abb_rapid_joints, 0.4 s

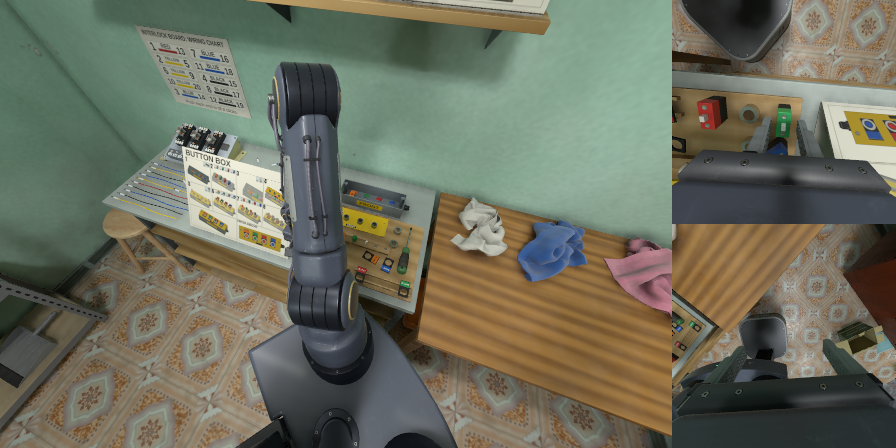R joints 3 2 15 97 -20 86 14, 375 -240 1176, 0 0 -100, 0 -100 0, 110. L joints 47 24 -34 132 47 12 97, 117 452 834, 0 -1 -100, -64 77 0, 36. Torso joints 556. Base. Head 60 55. Camera 8 63 1558, 29 49 -82, 86 -50 0
T_ROB_R: MoveAbsJ [2.8,2.2,14.7,97.0,-20.2,85.5,14.4], vmax, fine, tool0;
T_ROB_R: g_MoveTo 110.0;
T_ROB_L: MoveAbsJ [47.4,23.7,-34.4,132.5,47.1,11.9,97.3], vmax, fine, tool0;
T_ROB_L: g_MoveTo 36.0;
Set_torso [555.8];
Set_base [0.0,0.0,0.0];
Set_head [59.7,55.2];

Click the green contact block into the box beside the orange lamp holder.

T_ROB_L: MoveAbsJ [55.6,26.1,-25.3,131.9,52.3,8.0,91.9], vmax, fine, tool0;
Set_base [-0.1,0.0,0.0];
